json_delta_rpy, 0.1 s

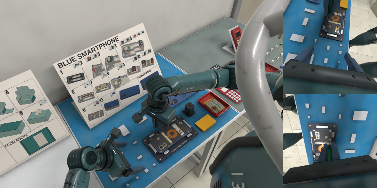R 396 -134 884, 0 0 -100, 100 1 0, 12. L 403 9 867, -16 -62 -76, -97 26 0, 100. Base. Camera 151 191 1525, 46 -48 -75, -77 -64 -7

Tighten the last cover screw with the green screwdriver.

{"right": {"position": {"x": 0.2, "y": 0.0, "z": 0.5}, "rotation": {"roll": 0.0, "pitch": -0.1, "yaw": 11.0}, "grip": 0.00}}
